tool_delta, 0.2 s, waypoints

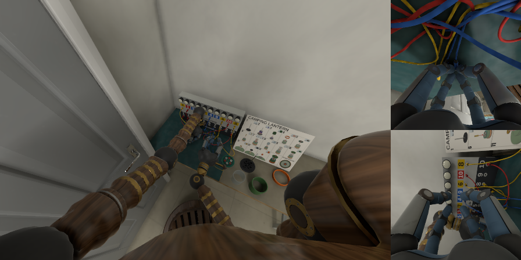R 131 731 436, 44 0 90, -64 71 31, 36, tips 0 -27 179, 28 0 179, 0 28 179, -28 0 179. L -44 921 556, -25 95 -20, 96 22 -15, 11, tips 0 16 179, 16 -1 180, 0 -14 179, -15 0 179. Base. Head -10 54. Camera 946, 0 81 58, 100 0 0

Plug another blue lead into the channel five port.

R500501500500500500499t500500500i501500500m500500500r500500500 L500500501500500500489t500497500i493501499m500506500r506500500 B500500500 E500500
